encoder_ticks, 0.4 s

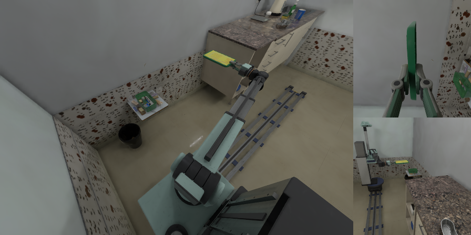R joints 78 88 156 171 93 -82 -2, 436 -756 472, 100 7 5, 5 0 -100, 9. Torso joints 489. Base. Camera 12 123 976, 47 -39 -80, -64 -77 0
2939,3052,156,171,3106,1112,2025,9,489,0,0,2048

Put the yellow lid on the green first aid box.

2939,3052,156,171,3107,1112,2024,0,489,-1,36,2048
